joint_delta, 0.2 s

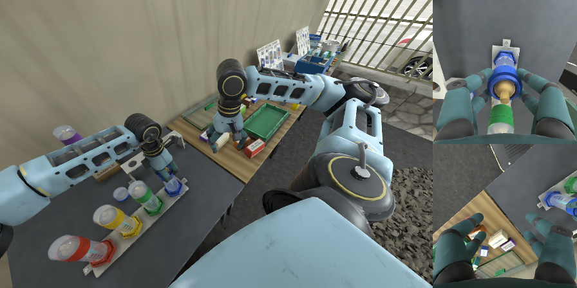R joints 91 81 -78 134 99 -99 -10, 341 -280 264, 0 0 -100, 44 90 0, 68, tips 18 -42 131, 19 42 131, -19 42 131, -19 -42 131. L joints 89 1 -97 77 -90 83 -89, 444 -77 156, 0 0 -100, -97 -25 0, 35, tips 19 25 130, 19 -26 131, -19 -26 131, -19 26 131. Torso joints 717. Base. Camera 113 -51 634, 51 -41 -76, -63 -78 0

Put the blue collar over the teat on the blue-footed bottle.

R500499500499500499500501t500499500i500501500m500501500r500499500 L495503499500500496117485t500484495i502526490m502526491r502474491 B500500500
